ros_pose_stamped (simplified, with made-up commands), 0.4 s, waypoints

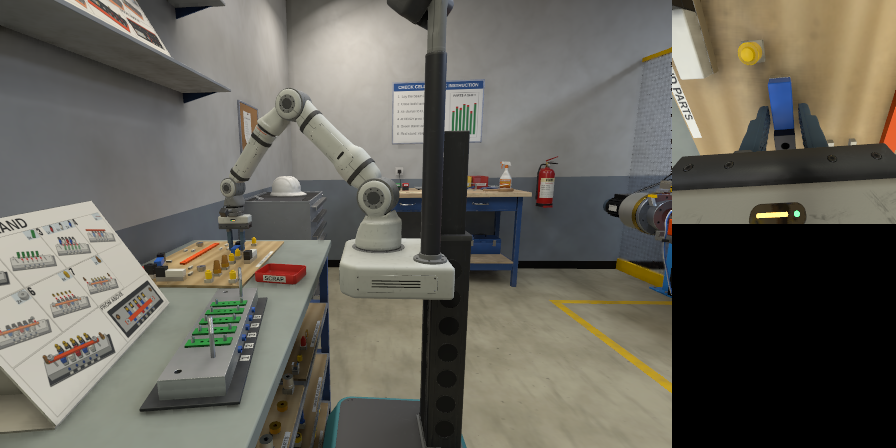R 580 -145 35, 0 0 -100, 100 4 0, 32. Base. Camera 89 1102 347, 9 -98 -18, -100 -9 -2
pose: {position: {x: 0.5804, y: -0.1448, z: 0.0354}, orientation: {x: -0.692, y: -0.722, z: -0.001, w: 0.001}}
gripper: {position: 0.0320}
base: {forward: 0.0000, left: 0.0000, turn_left: 0.000}

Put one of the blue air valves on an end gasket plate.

pose: {position: {x: 0.5803, y: -0.1451, z: 0.0353}, orientation: {x: -0.692, y: -0.722, z: -0.001, w: 0.001}}
gripper: {position: 0.0090}
